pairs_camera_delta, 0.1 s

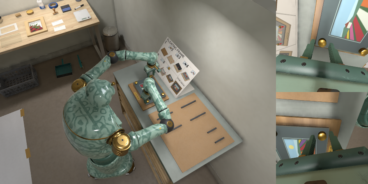R 74 64 1308, 0 56 83, -73 57 -38, 40. L 109 -143 1432, 3 55 84, -89 40 -23, 40. Base. Camera 1201, -2 -54 -84

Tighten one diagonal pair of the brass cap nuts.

R: position x=-1 y=+1 z=+2 rotation rx=+0.1 ry=+0.0 rz=-0.1 | L: position x=+0 y=+6 z=+8 | base forward=+0 left=+0 turn_left=+0.0
